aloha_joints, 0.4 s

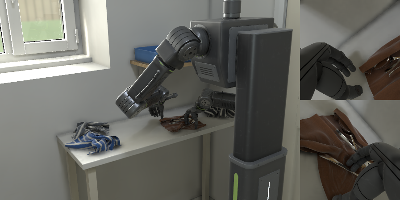R joints -8 16 -35 111 -20 -65 43, 396 -92 814, 7 -3 -100, 100 0 7, 54, tips 13 3 104, 19 72 105, 5 68 105, -8 34 55, -18 33 50. L joints 32 30 -66 100 10 -54 65, 496 33 862, 6 -22 -97, -98 17 -10, 25, tips 12 -20 105, 18 -58 105, 4 -58 106, -11 -59 102, -23 -60 92. Torso joints 824. Base. Camera -828 902 1420, 82 -50 -29, -53 -85 -3
[0.563, 0.526, -1.149, 1.747, 0.180, -0.942, 1.129, 0.31, 0.012, -0.020, 0.105, 0.018, -0.058, 0.105, 0.004, -0.058, 0.106, -0.011, -0.059, 0.102, -0.023, -0.060, 0.092, -0.134, 0.276, -0.617, 1.945, -0.348, -1.139, 0.747, 0.67, 0.013, 0.003, 0.104, 0.019, 0.072, 0.105, 0.005, 0.068, 0.105, -0.008, 0.034, 0.055, -0.018, 0.033, 0.050, 0.824, 0.000, 0.000, 0.000]

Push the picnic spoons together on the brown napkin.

[0.563, 0.526, -1.149, 1.748, 0.181, -0.943, 1.129, 0.32, 0.012, -0.020, 0.105, 0.018, -0.058, 0.105, 0.004, -0.058, 0.106, -0.011, -0.059, 0.102, -0.023, -0.060, 0.092, -0.140, 0.276, -0.619, 1.944, -0.347, -1.142, 0.746, 0.80, 0.013, -0.003, 0.104, 0.020, 0.074, 0.105, 0.005, 0.074, 0.105, -0.008, 0.034, 0.055, -0.018, 0.033, 0.050, 0.823, 0.000, 0.000, 0.000]
